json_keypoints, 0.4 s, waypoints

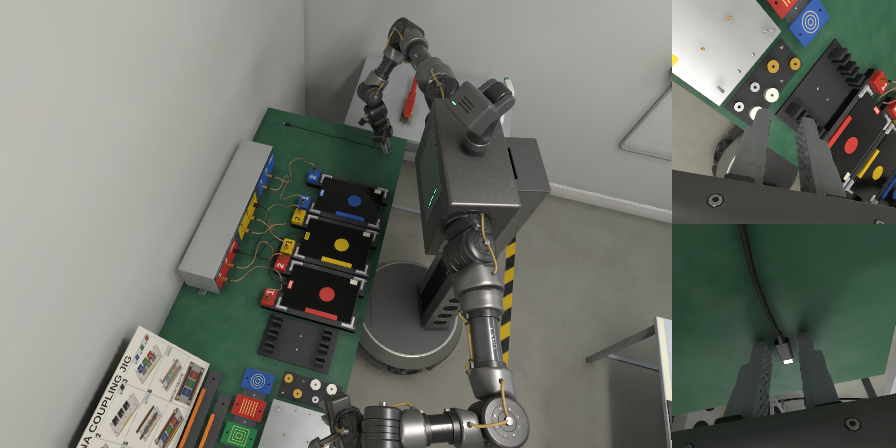R 161 -495 15, -33 10 -94, -28 -96 0, 22. L 408 587 284, 36 -33 -88, 23 -88 42, 22. Base. Camera 440 757 1475, -4 -51 -86, -100 0 5
{"right": {"points": [200.4, -506.7, 127.4, 166.7, -474.8, 14.7, 154.8, -515.3, 14.7]}, "left": {"points": [365.9, 626.6, 389.3, 413.4, 568.8, 293.1, 403.6, 605.8, 275.3]}, "base": [0.0, 0.0, 0.000]}

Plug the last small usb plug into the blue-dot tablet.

{"right": {"points": [200.4, -506.7, 127.3, 163.6, -485.3, 14.6, 157.9, -504.7, 14.6]}, "left": {"points": [366.0, 626.3, 389.3, 413.5, 568.5, 293.1, 403.7, 605.5, 275.3]}}
